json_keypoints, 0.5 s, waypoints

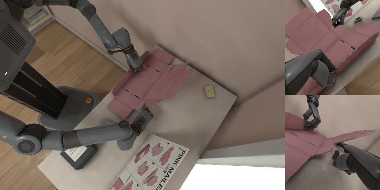R 696 -17 21, 18 41 -89, 38 81 45, 0, tips 31 82 88, 33 141 98, 6 40 65, -13 38 59. L 563 220 37, -2 0 -100, -87 49 2, 0, tips 17 -29 123, 23 -44 122, 6 -43 122, -13 -48 121. Base. Camera 724 -257 878, -8 37 -92, 97 25 1
{"right": {"points": [674.1, -66.1, 127.9, 692.4, -25.3, 16.1, 699.9, -9.1, 25.0], "thumb": [30.5, 82.2, 87.8], "index": [33.1, 141.2, 97.6], "middle": [5.6, 40.2, 64.6], "ring": [-13.0, 37.7, 59.1]}, "left": {"points": [566.0, 219.8, 156.9, 554.7, 224.8, 37.1, 572.2, 215.0, 36.8], "thumb": [16.9, -29.2, 122.7], "index": [23.2, -43.7, 122.4], "middle": [5.6, -42.7, 121.6], "ring": [-12.6, -47.8, 121.3]}, "base": [0.0, 0.0, 0.000]}

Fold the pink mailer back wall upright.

{"right": {"points": [641.9, -34.6, 149.8, 650.5, -11.6, 31.9, 657.5, 6.2, 37.6], "thumb": [30.5, 82.3, 87.6], "index": [33.1, 143.7, 96.2], "middle": [5.6, 39.7, 65.1], "ring": [-12.6, 37.2, 59.8]}, "left": {"points": [566.0, 219.6, 152.0, 553.6, 225.0, 32.3, 571.5, 214.9, 31.8], "thumb": [19.0, -55.6, 112.7], "index": [22.2, -28.2, 113.7], "middle": [5.6, -36.0, 117.3], "ring": [-12.8, -47.8, 121.3]}}
